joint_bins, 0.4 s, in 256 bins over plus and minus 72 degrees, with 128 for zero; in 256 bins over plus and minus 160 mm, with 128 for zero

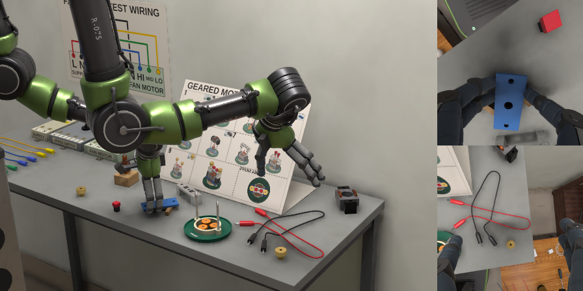R joints 22 0 98 36 -101 55, 494 -311 183, 33 -7 -94, 19 -97 14, 126, tips 0 -75 146, 12 74 147, -12 74 147. L joints -42 1 69 -38 -85 -64, 374 50 23, 0 -1 -100, 42 91 -1, 34, tips 0 26 145, 12 -25 146, -12 -25 146. Torso joints 832. Base. Camera -538 -1267 855, 60 69 -39, 74 -67 -4

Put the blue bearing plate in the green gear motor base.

128 128 128 128 128 128 255 128 128 128 128 128 128 128 128 128 128 127 130 128 127 127 39 128 128 128 128 128 128 128 128 128 128 128 128 128
